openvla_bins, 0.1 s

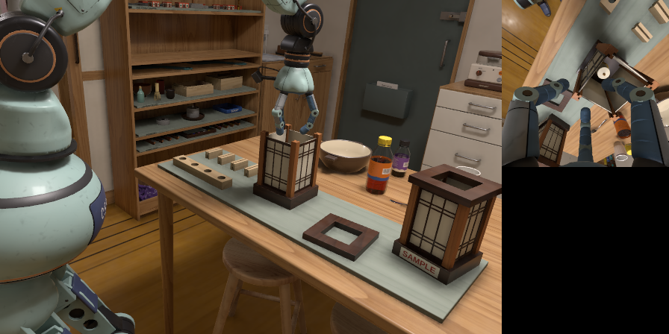R 94 -100 999, -8 93 36, 61 -24 75, 56, tips 0 -36 147, 31 18 147, -31 18 146. Base. Camera 510, 6 -92 -38

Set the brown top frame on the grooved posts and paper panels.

143 134 117 131 115 123 102 128 128 128 128 128 128 128 128 128 128 128 128
